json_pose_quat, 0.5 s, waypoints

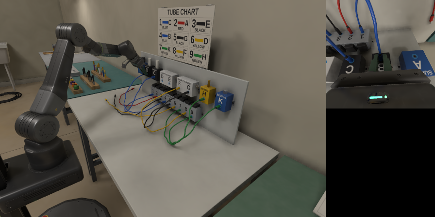R 746 276 1069, 58 0 -81, 0 100 -1, 13. Base. Camera 106 -821 1422, 53 72 -45, 81 -59 1
{"arm": {"position": [0.746, 0.276, 1.069], "rotation": [0.305, -0.003, 0.952, -0.002], "gripper": 0.013}, "base": [0.000, 0.000, 0.000]}

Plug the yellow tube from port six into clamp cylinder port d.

{"arm": {"position": [0.740, 0.275, 1.073], "rotation": [0.305, -0.011, 0.952, 0.003], "gripper": 0.022}}
